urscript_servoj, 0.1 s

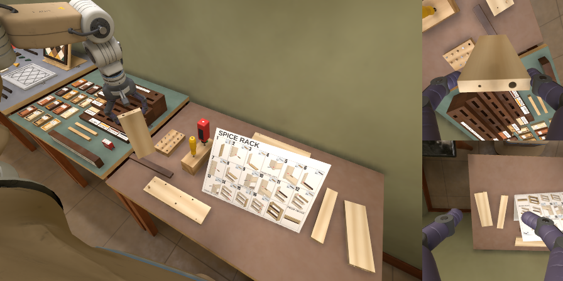R joints 140 35 -110 113 -84 40 74, 331 -256 574, 0 0 -100, 0 100 0, 70, tips 0 -44 146, 0 43 147. L joints 107 64 -118 78 -76 4 77, 394 550 369, 8 8 -99, -89 46 -3, 72, tips 0 46 146, 0 -43 146. Torso joints 740. Base. Camera 83 43 828, 57 35 -74, 52 -86 0
servoj([2.4389, 0.6029, -1.9271, 1.9788, -1.4609, 0.7043, 1.2847]) # right
rq_move(113) # right
set_thumb([0.000, -0.044, 0.146]) # right
set_index([0.000, 0.043, 0.147]) # right
servoj([1.8735, 1.1158, -2.0610, 1.3697, -1.3268, 0.0715, 1.3445]) # left
rq_move(109) # left
set_thumb([0.000, 0.046, 0.146]) # left
set_index([0.000, -0.043, 0.146]) # left
set_torso([0.740])
set_base([0.000, 0.000, 0.0000])

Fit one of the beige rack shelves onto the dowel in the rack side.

servoj([2.4380, 0.6036, -1.9268, 1.9804, -1.4600, 0.7030, 1.2862]) # right
set_thumb([0.000, -0.044, 0.145]) # right
servoj([1.8279, 1.1401, -2.0403, 1.4302, -1.3169, 0.0793, 1.5336]) # left
rq_move(139) # left
set_thumb([0.000, 0.000, 0.132]) # left
set_index([0.000, 0.019, 0.117]) # left
set_base([0.000, 0.000, 0.0004])
